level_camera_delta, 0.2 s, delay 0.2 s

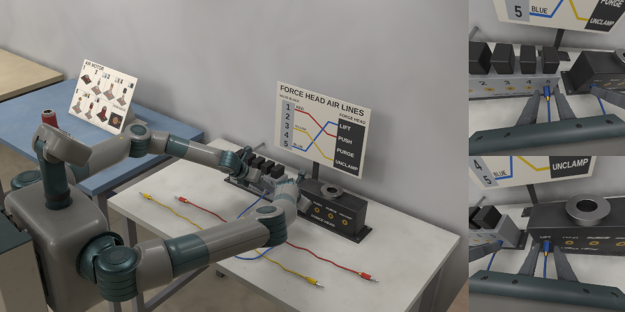R 259 1200 1681, 29 70 65, 74 26 -62, 36. L 134 1195 1786, 59 71 39, 73 -26 -63, 36. Base. Camera 1273, 0 51 86, 100 -1 0

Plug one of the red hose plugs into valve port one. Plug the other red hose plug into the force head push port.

R504478463498524496503 L462480493503471504503 B500500500
